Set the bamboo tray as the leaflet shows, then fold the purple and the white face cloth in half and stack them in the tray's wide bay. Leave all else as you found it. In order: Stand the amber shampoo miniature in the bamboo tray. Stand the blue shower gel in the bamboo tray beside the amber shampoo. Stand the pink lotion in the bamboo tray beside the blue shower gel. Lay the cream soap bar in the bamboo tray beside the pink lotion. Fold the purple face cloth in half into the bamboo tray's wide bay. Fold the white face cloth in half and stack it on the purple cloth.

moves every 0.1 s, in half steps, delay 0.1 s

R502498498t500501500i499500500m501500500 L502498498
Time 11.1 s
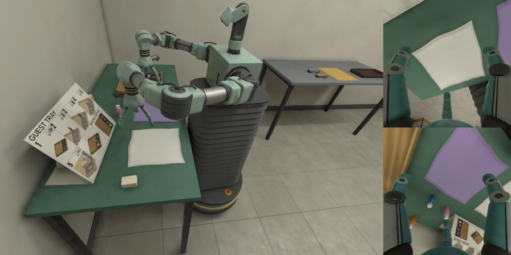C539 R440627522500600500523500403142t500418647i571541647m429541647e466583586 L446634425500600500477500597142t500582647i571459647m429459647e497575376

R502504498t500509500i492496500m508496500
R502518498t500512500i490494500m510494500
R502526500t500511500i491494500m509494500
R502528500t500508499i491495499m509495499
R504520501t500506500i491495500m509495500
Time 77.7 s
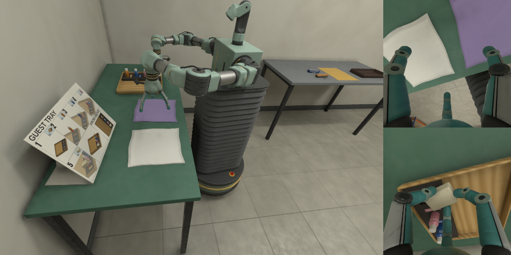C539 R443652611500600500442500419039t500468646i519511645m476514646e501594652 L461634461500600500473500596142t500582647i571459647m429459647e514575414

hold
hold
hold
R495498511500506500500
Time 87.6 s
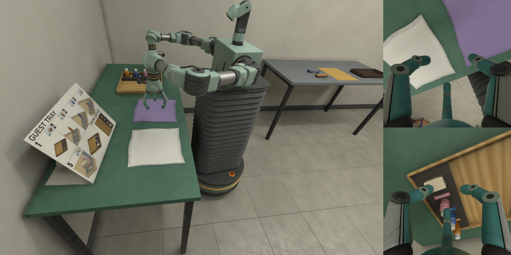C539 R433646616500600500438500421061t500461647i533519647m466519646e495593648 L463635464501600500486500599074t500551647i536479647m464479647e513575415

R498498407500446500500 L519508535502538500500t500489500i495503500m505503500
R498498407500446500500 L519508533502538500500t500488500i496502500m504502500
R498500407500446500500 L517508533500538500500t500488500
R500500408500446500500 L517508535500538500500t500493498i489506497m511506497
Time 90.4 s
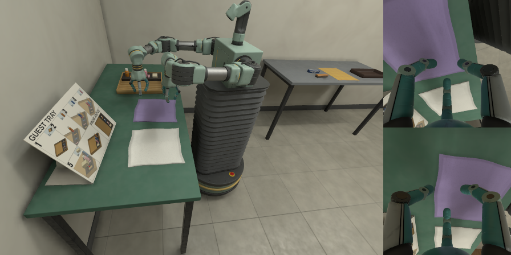C539 R427648517501600500598499481062t500461647i533519647m466519647e462589577 L479647503501600500596499526048t500532647i527484647m473484647e499576438

R501506424500456502500 L516514530500530500500
R501514441500466502500 L511520523500524500500
R501522461500476500500 L509526516502516500500
R501518480 L505520507502510500500
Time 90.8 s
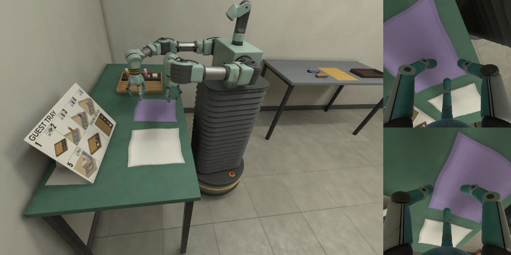C539 R427650506500600500600500504062t500461647i533519647m466519647e463589566 L481650507501600500599499511048t500532647i527484647m473484647e498577441

R502510490
L504504501
hold
hold
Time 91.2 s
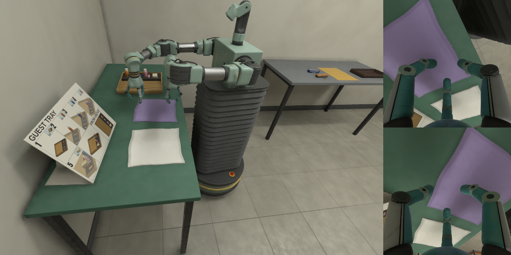C539 R427652504500600500600500508062t500461647i533519647m466519647e463590564 L481652508501600501600499508048t500532647i527484647m473484647e497579441

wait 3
R503498503 L502496500
L504494501
hold
hold
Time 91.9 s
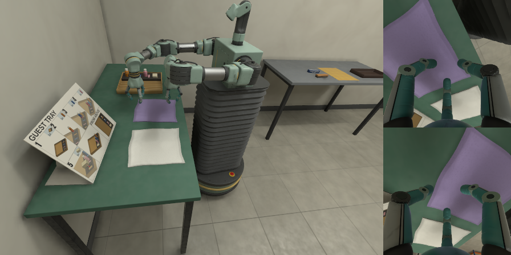C539 R427652504500600500600500508062t500461647i533519647m466519647e463590565 L481652508501600501600499508048t500532647i527484647m473484647e498578441

hold
hold
R502522500500498502500t500505500i496498500m505498500 L502522500
R502546498 L500548500498498502500
R501572496t500505500i496497500m505497500 L500574500
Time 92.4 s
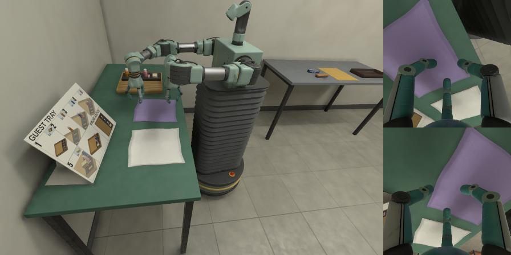C539 R427654504500600500600500508057t500464647i532518647m468518647e463592565 L481653508501600501600499508048t500532647i527484647m473484647e497580442

R501584496500498500500t500503499i496498499m504498499 L500586500
R501578496t500509498i490494497m511494497 L502582500500498502500
R502566498t500503499i497499499m503498499 L502570500
R502550500t500499501i501501501m498501501 L502550500e502546502
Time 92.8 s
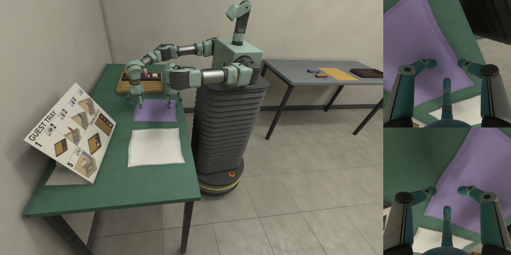C539 R426666503500600500600500509040t500471645i524514645m476514645e464599563 L481666508500600500600500509048t500532647i527484647m473484647e497589443

R504536501 L502536500
hold
Rt500499500 L502510498
hold
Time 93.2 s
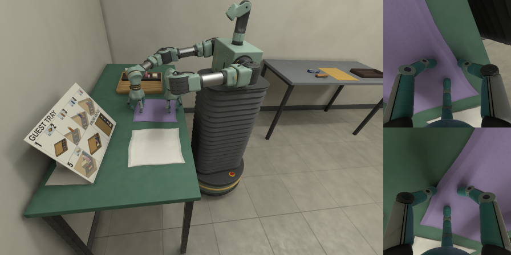C539 R426672503500600500600500509046t500469647i527516646m473516646e465602562 L481672508500600500600501509048t500532647i527484646m473484647e497593443

Ri501500500
hold
R502502500i502501500 Li501500500
Ri502501501m498501500 Lm499500500
R504502501
R504502501t500504500i498499501m502498501 Lt500496500i497502501m503502500
Rt500505500i496498500 Lt500495500
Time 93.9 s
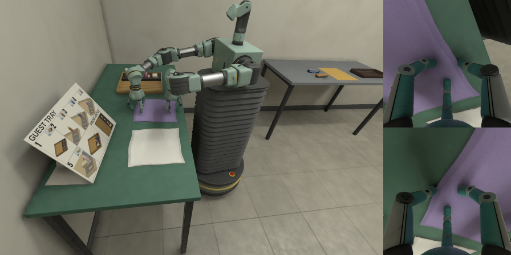C539 R426672503500600500600500509047t500468646i527516646m473516646e465602562 L481672508499600500600501509047t500532647i528484646m473484646e497593443

Rt500505500i496498500m503498500 Lt500495500i496502500m504502500
Rt500505500i495497500m505497500 Lt500495500i495503500m504502500
Rt500505500 Lt500495500i495503500m504502500
Rt500505500i498499500 Lt500495500i499501500m504502500
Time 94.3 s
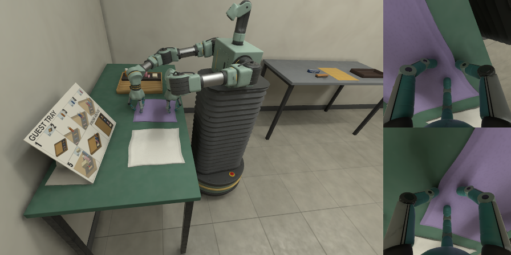C539 R427672503500600500600500509041t500475647i526515647m474515647e465602562 L481672508499600500600501509040t500525647i526485647m475486647e497593443

Rt500505500i499500499m501499499 Lt500495500m505502500
Rt500505500 Lt500495500m505503500
Rt500505500 Lt500495500m505503500
Rt500505500i499500500 Lt500495500m506503499
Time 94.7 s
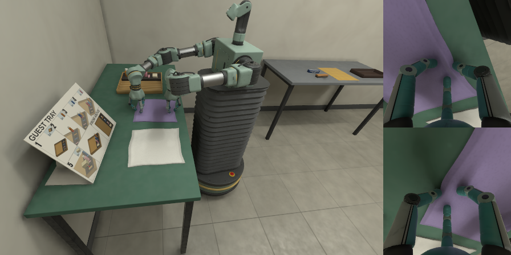C539 R426672503500600500600500509037t500481647i527515647m475515647e465602562 L481672508499600500600501509035t500519647i527485647m477487647e497593443

Rt500505500m500499500 Lt500495500m502501499
Rt500506500 Lt500495500
Rt500506499 Lt500495500
Rt500507499 Lt500495499
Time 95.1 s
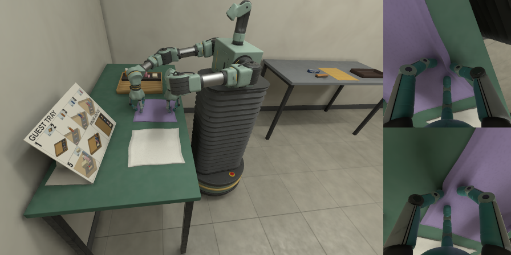C539 R426672503500600500600500509034t500485647i527515647m474515647e465602562 L481672508499600500600501509031t500513647i527485647m478487647e497593443

Rt500507499m500499500 Lt500494500
Lt500495500
Rt500502499i498499500m501499500 Lt500495500
Rt500506496i492495497m508495497 Lt500495500
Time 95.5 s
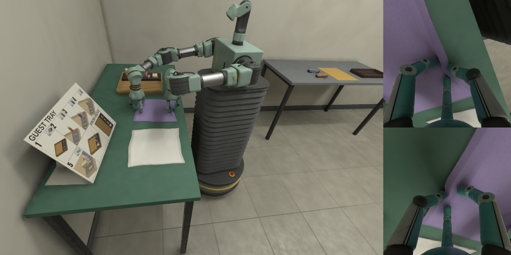C539 R426672503500600500600500509031t500491647i526516647m474516647e465602562 L481672508499600500600501509027t500507647i527485647m478487647e497593443

Rt500511494i485491494m514491494 Lt500495500
Rt500512494i483489493m517489493 Lt500499499i497501499m503502499
Ri488492495m512493495 Lt500494496i490505496m510506496
Rt500506497i492495497m508495497 Lt500490494i483509494m516509493
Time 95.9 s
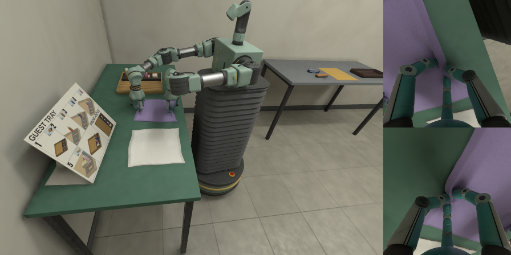C539 R426673503500600500600500509009t500499643i516510643m485509643e465602562 L481672508499600500600501509024t500503647i527485647m478487647e497593443

Rt500507497i492494496 Lt500488493i482510493m518510492
Ri491494496m508495496 Lm513508494
Rm509494496 Lt500491495m512509494
Rt500508496
Ri490493495
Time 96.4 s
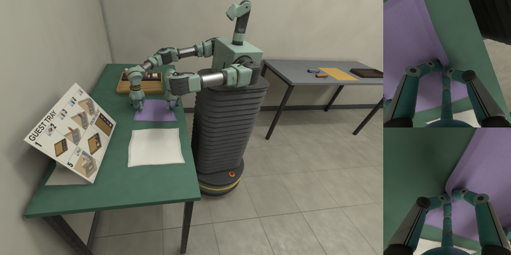C539 R426672503500600500600500509008t500499644i515510644m485509644e465602562 L481673508499600500600501509010t500499644i516490644m485489645e497593443

hold
Rm510493495
R504496501 L502494500i491506495
R502476500 L502476500
R502452500 L502452500
R498418500499498504500t500509495 L498420502500498502500
R492394500499498506500 L491394504499498504500m512509493
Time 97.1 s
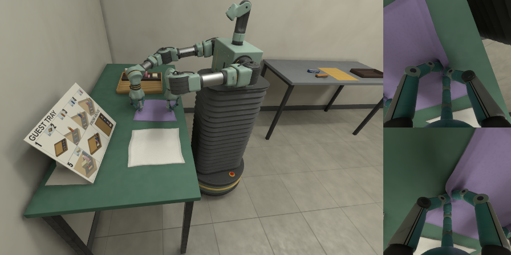C539 R426669503500600500600500509008t500499644i515510644m486509644e464599563 L481669508499600500600501509010t500499644i516490644m485489645e497589443

R480380499497496512500 L476382507498496510500
R463382500498494518500 L461382510498494516500
R451406499497492524500 L446406514497492522500
R443436499498490526500 L437434515496492526500
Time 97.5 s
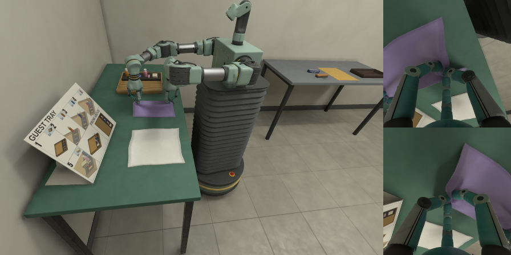C539 R422651503493600499599507511008t500500644i515510644m486509644e463588564 L476651509494600499599506511010t500499644i516490644m485489645e497576444

R449464499497492524500 L444464514497492524500
R459482499498494520500i490492495 L455482510498494520500
R476492499 L472492506
Lt500491495
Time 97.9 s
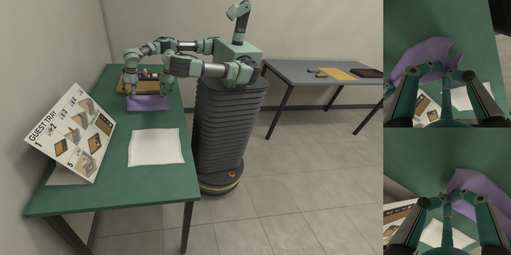C539 R414646503481598497597519515008t500499644i515510644m486509644e463586565 L467645511482598497597518515010t500499644i516490644m485489645e496572447

hold
hold
Li490506495
hold
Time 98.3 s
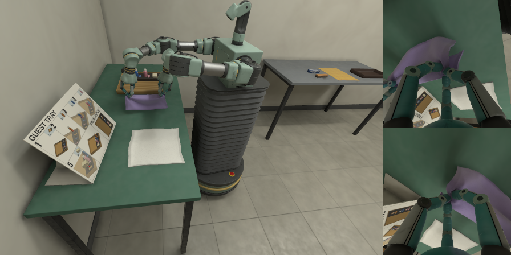C539 R413646503479598497597521516008t500499644i515510644m486509644e463586565 L466645511480598497597520516010t500498644i516490644m485489645e496572448

hold
B501495500
B502486500
B503473500
